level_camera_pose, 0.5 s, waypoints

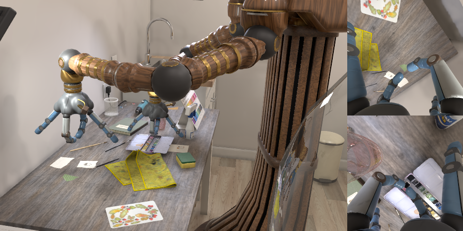R -74 719 1795, 0 99 13, -19 12 -97, 9, tips 0 -14 163, 136 0 166, 0 15 163, -136 0 165. L -332 529 1243, 0 100 0, -21 0 -98, 20, tips 0 20 163, 146 0 157, 0 -20 163, -146 0 157. Base. Camera 749, 1 33 95, 100 -3 0
R481680699500599513481512403009t500500500i500500500m500500500r500500500 L417632561500600500479500402020t500500500i500500500m500500500r500500500 B500500500

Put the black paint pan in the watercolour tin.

R485682698498599515481514403006t500501499i505500496m500498499 Lr501500500
